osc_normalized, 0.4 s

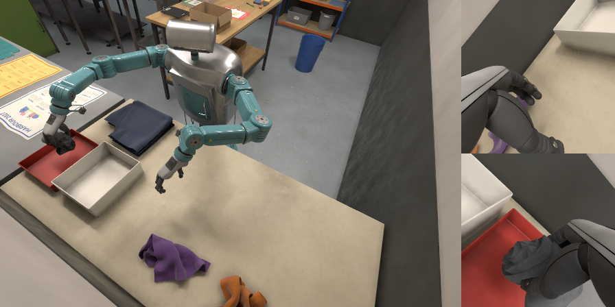R 765 -252 910, 6 0 -100, 100 3 6, 22, tips 15 27 125, 21 63 126, 4 64 126. L 660 283 948, 0 0 -100, -97 23 0, 70, tips 15 -4 125, 21 -89 126, 4 -89 125. Base. Camera 924 658 1684, -55 -28 -79, -54 84 7

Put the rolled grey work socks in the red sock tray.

[0.018, -0.011, -0.184, -0.012, 0.056, -0.015, 0.61, 0.000, 0.000, 0.000, 0.000, 0.000, 0.000, 0.000, 0.000, 0.000, 0.000, 0.000, 0.000, 0.000, 0.000, 0.000, -0.45, 0.000, 0.000, 0.000, 0.000, 0.000, 0.000, 0.000, 0.000, 0.000, 0.000, 0.000, 0.000]
